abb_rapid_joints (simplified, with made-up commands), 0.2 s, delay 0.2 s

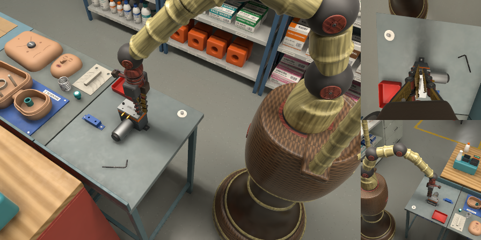R joints -13 19 43 76 0 41 -166, 619 136 116, 1 0 -100, 1 100 0, 8. Torso joints 290. Base. Camera 198 716 1017, 23 -54 -81, -92 -39 -1
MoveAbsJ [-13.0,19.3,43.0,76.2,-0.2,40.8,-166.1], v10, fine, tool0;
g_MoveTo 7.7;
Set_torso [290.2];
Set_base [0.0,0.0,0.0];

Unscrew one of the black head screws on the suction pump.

MoveAbsJ [-12.9,18.7,44.4,75.2,0.0,41.1,-164.6], v30, fine, tool0;
g_MoveTo 15.9;
Set_base [-0.1,0.0,0.0];
